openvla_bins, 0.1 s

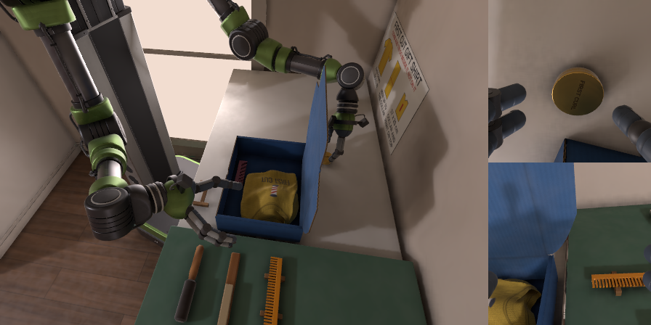R -26 104 592, 94 29 18, -11 76 -64, 117, tips 0 -67 146, 12 66 147, -12 66 147. L 282 -48 925, -14 64 75, 6 76 -64, 69, tips 0 43 146, 12 -42 147, -12 -42 146. Base. Camera 730, -2 -65 -76

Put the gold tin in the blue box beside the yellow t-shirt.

128 128 128 128 128 128 235 128 128 128 128 128 128 128 128 128 128 128 128 128 128 128 142 128 128 128 128 128 128 128 128 128 128 128 128
